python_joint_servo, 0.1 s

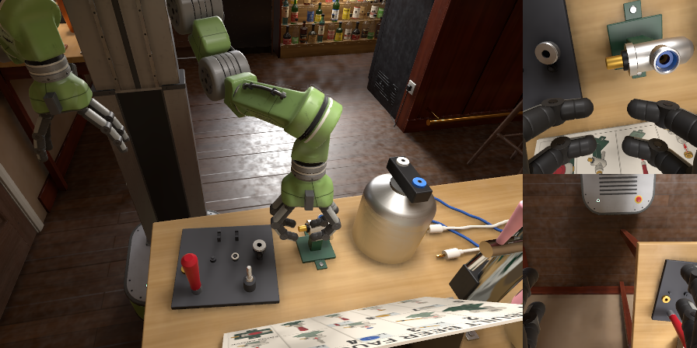R joints -31 -57 93 82 107 163 48, 313 -55 254, 0 0 -100, 0 100 0, 126, tips 18 -74 147, 18 74 147, -18 74 147, -18 -74 147. L joints 21 -2 39 69 46 -123 -81, 514 350 123, 14 -1 -99, 23 97 2, 27, tips 18 21 130, 18 -21 130, -18 -19 131, -18 19 131. Torso joints 836. Base. Camera 888 189 644, -73 15 -67, 20 98 0
right.servo_j([-0.546, -1.001, 1.619, 1.437, 1.859, 2.846, 0.835])
right.gripper.move(0.126)
right.move_thumb(0.018, -0.074, 0.147)
right.move_index(0.018, 0.074, 0.147)
right.move_middle(-0.018, 0.074, 0.147)
right.move_ring(-0.018, -0.074, 0.147)
left.servo_j([0.367, -0.035, 0.684, 1.207, 0.800, -2.146, -1.411])
left.gripper.move(0.027)
left.move_thumb(0.018, 0.021, 0.130)
left.move_index(0.018, -0.021, 0.130)
left.move_middle(-0.018, -0.019, 0.131)
left.move_ring(-0.018, 0.019, 0.131)
torso.move(0.836)
base.move(0.000, 0.000, 0.000)

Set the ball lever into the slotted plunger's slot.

left.servo_j([0.223, 0.036, 0.669, 1.100, 0.773, -2.157, -1.294])
left.gripper.move(0.026)
left.move_index(0.018, -0.022, 0.131)
left.move_middle(-0.018, -0.020, 0.131)
left.move_ring(-0.018, 0.021, 0.131)
